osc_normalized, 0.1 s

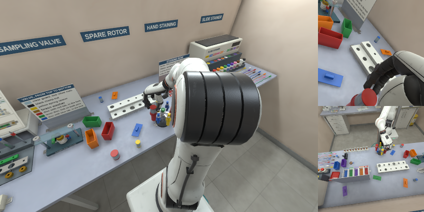R 494 -141 152, 0 2 -100, 87 49 1, 37, tips 22 35 177, 34 93 178, 8 93 177, -14 61 80, -31 59 72. Base. Head -32 45. Camera 10 113 702, 60 -37 -70, -52 -85 0

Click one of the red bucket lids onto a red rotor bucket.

[0.001, 0.007, 0.041, 0.000, 0.000, 0.000, 0.42, 0.006, -0.007, 0.000, 0.000, 0.009, 0.001, 0.000, 0.009, 0.001, 0.000, 0.000, 0.000, 0.000, 0.000, 0.000, 0.000, 0.000, 0.000, 0.000, 0.000]
